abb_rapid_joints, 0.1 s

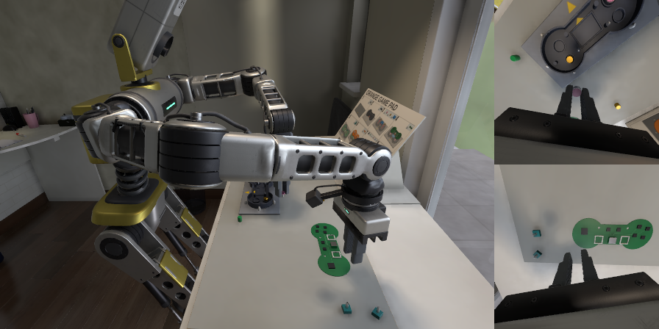R joints 98 43 -113 71 -79 76 13, 541 -312 66, 0 0 -100, -21 98 0, 18. L joints 95 0 -104 82 -83 77 25, 416 -69 68, 1 0 -100, 82 58 0, 16. Torso joints 383. Base. Camera 370 -725 470, -7 90 -43, 100 4 -7
T_ROB_R: MoveAbsJ [97.9,43.1,-112.6,70.7,-78.8,75.9,12.8], vmax, fine, tool0;
T_ROB_R: g_MoveTo 18.3;
T_ROB_L: MoveAbsJ [95.2,0.4,-103.9,81.9,-83.0,76.9,25.2], vmax, fine, tool0;
T_ROB_L: g_MoveTo 16.3;
Set_torso [383.0];
Set_base [0.0,0.0,0.0];

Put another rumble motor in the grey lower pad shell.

T_ROB_R: MoveAbsJ [98.0,43.2,-112.6,70.8,-78.8,76.0,12.8], vmax, fine, tool0;
T_ROB_L: MoveAbsJ [98.4,4.2,-104.8,94.6,-82.4,75.3,45.5], vmax, fine, tool0;
T_ROB_L: g_MoveTo 0.2;
Set_torso [382.1];
Set_base [-0.1,0.0,0.0];
